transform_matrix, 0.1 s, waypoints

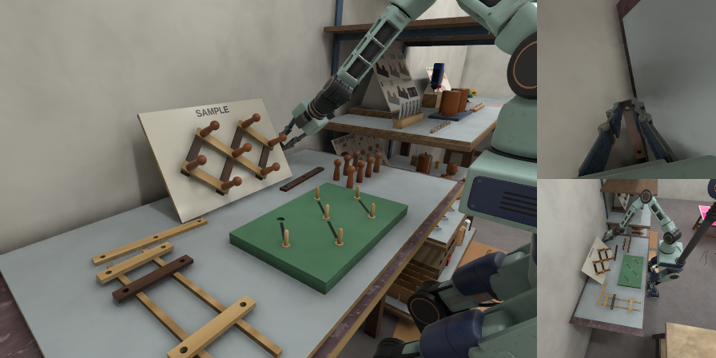R 694 -117 803, 74 -7 -67, -68 -8 -73, 21. Base. Camera 25 705 1073, 63 -69 -36, -74 -67 0
matrix: -0.001 -0.678 0.735 0.694 -0.995 -0.075 -0.071 -0.117 0.103 -0.732 -0.674 0.803; gripper: 0.021
base: 0.000 0.000 0.000

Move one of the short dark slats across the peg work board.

matrix: -0.074 -0.784 0.617 0.684 -0.993 -0.001 -0.120 -0.129 0.095 -0.621 -0.778 0.805; gripper: 0.000
